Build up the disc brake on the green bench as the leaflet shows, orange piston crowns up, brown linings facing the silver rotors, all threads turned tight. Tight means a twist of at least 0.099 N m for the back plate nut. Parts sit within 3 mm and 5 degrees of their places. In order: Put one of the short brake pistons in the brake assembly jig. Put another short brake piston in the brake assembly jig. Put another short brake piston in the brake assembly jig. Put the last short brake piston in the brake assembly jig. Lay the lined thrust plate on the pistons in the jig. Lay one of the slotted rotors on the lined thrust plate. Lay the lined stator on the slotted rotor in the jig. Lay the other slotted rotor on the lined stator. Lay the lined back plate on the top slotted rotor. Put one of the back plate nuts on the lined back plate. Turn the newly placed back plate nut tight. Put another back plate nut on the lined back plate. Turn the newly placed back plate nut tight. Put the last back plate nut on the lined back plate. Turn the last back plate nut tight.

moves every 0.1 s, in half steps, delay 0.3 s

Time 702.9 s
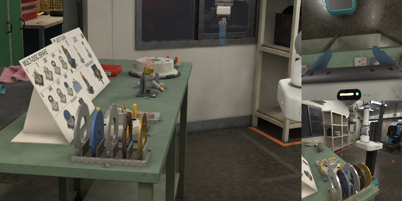C515 R563564702501600500485500401110e645467722

hold
B500500503
B500500512
B500500526
B500500543
R501500497 B500500560
B501501574
R501500497 B501501588
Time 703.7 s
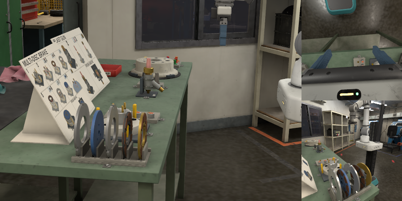C515 R563564699501600500488500401110e645467721

B501501600
R502500499 B501501608
B502503614
R499500498500498500500 B502504617
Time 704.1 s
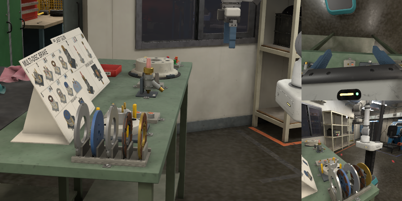C515 R568564684501600500502500400110e645467719

B500502615
B499503610
B501507602
B501507590
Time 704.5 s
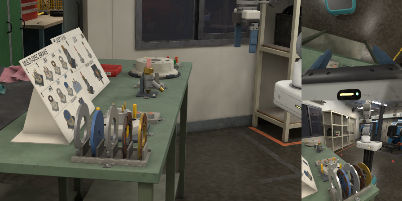C515 R578564663501600501525500403110e646467714

B499505574
B500506562
B501508546
R496504491 B500507530
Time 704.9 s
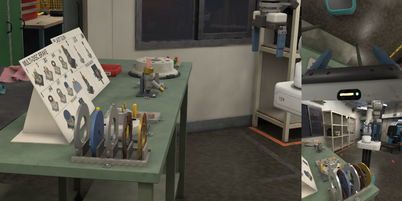C515 R592565645501600501546500411110e648467710

R498500505500502500500 B503507520
B512508512
R496502497 B523508505
B533505493
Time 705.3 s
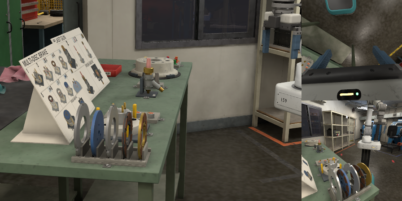C515 R599564640501600501553500415110e649467708

B541504485
B546503484
B547502484
B546502483
